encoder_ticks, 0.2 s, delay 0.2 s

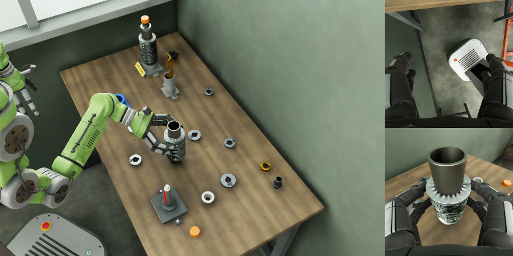R joints -3 -17 33 92 82 105 -54, 472 -403 908, 23 -89 -39, -97 -25 0, 65, tips 18 -42 147, 18 40 147, -18 40 147, -18 -41 147. L joints -1 -56 84 89 71 -146 115, 361 141 899, 8 -21 -97, -64 -76 11, 126, tips 18 74 147, 18 -74 147, -18 -74 147, -18 74 147. Torso joints 674. Camera -156 -838 1934, 54 31 -79, 50 -87 0
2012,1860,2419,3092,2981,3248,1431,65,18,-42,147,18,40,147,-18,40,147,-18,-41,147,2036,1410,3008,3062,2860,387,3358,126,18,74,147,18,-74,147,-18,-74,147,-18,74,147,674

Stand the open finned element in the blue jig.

2012,1860,2419,3091,2982,3247,1432,46,18,-13,140,18,-1,134,-18,-1,134,-18,0,134,2036,1410,3008,3062,2860,388,3358,126,18,74,147,18,-74,147,-18,-74,147,-18,74,147,674
